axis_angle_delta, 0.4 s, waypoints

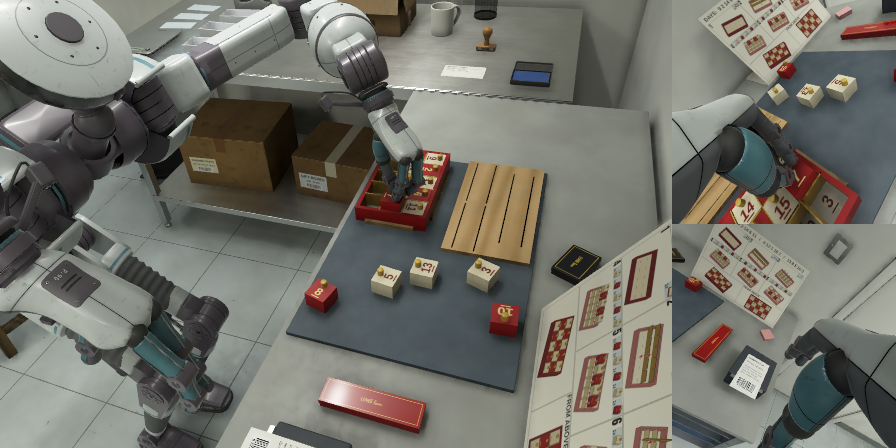R 591 -416 283, -1 0 -100, 100 0 -1, 119, tips 21 -14 152, 30 130 154, 6 130 155. L 690 212 85, -2 -2 -100, -88 47 1, 0, tips 22 -47 153, 34 -67 155, 8 -66 154. Base. Camera 957 -644 765, -33 69 -65, 93 36 -9

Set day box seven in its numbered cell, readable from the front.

right position: 0.0 0.0 0.1; rotation: -0.06 -1.00 0.03 0.6; thumb: 0.0 0.0 0.0
left position: 0.0 0.0 -0.9; gripper: 0.1; thumb: 0.1 -0.7 -0.2; index: -0.1 0.4 -0.2; middle: 0.0 0.3 -0.1
base: 0.1 0.1 0.0
